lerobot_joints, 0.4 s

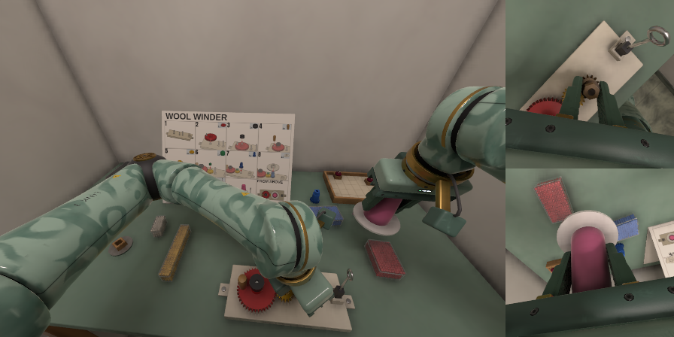R joints 95 31 -59 111 125 -138 110, 540 -123 179, 33 7 -94, -22 98 -1, 44. L joints 94 20 -84 131 101 -109 -79, 392 -5 69, 24 -24 -94, -68 -74 1, 21. Torso joints 202. Base. Head 20 35. Camera 211 31 451, 76 29 -58, 35 -94 0
{"right_j1.pos": 94.8, "right_j2.pos": 31.3, "right_j3.pos": -59.3, "right_j4.pos": 111.2, "right_j5.pos": 124.6, "right_j6.pos": -137.7, "right_j7.pos": 110.2, "right_grip.pos": 40, "left_j1.pos": 94.0, "left_j2.pos": 20.3, "left_j3.pos": -83.7, "left_j4.pos": 130.8, "left_j5.pos": 101.4, "left_j6.pos": -109.2, "left_j7.pos": -79.0, "left_grip.pos": 20, "t1.pos": 202.2, "forward.pos": 0.0, "left.pos": 0.0, "turn_left.pos": 0.0, "pan.pos": 20.5, "tilt.pos": 35.4}

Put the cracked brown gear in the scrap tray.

{"right_j1.pos": 94.8, "right_j2.pos": 31.2, "right_j3.pos": -59.3, "right_j4.pos": 111.1, "right_j5.pos": 124.7, "right_j6.pos": -137.7, "right_j7.pos": 110.2, "right_grip.pos": 31, "left_j1.pos": 103.9, "left_j2.pos": 26.1, "left_j3.pos": -79.0, "left_j4.pos": 131.0, "left_j5.pos": 114.4, "left_j6.pos": -109.6, "left_j7.pos": -78.0, "left_grip.pos": 11, "t1.pos": 202.2, "forward.pos": 0.1, "left.pos": 0.1, "turn_left.pos": 0.0, "pan.pos": 20.3, "tilt.pos": 35.5}
